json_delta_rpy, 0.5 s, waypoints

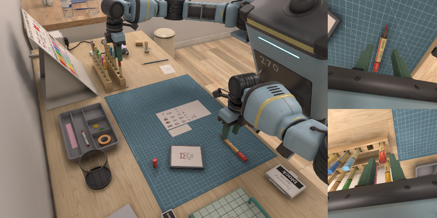R 593 -461 161, 1 0 -100, -1 100 0, 29. L 361 70 58, 0 0 -100, -100 -6 0, 40. Base. Camera 829 465 652, -34 -68 -65, -90 44 1

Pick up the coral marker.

{"right": {"position": {"x": 0.4, "y": 0.5, "z": 27.0}, "rotation": {"roll": 0.1, "pitch": 0.1, "yaw": 0.0}}, "left": {"position": {"x": -0.1, "y": -4.6, "z": -41.8}, "rotation": {"roll": -0.1, "pitch": 0.1, "yaw": -0.5}}, "base": {"forward": -0.2, "left": -0.1, "turn_left": 0.0}}
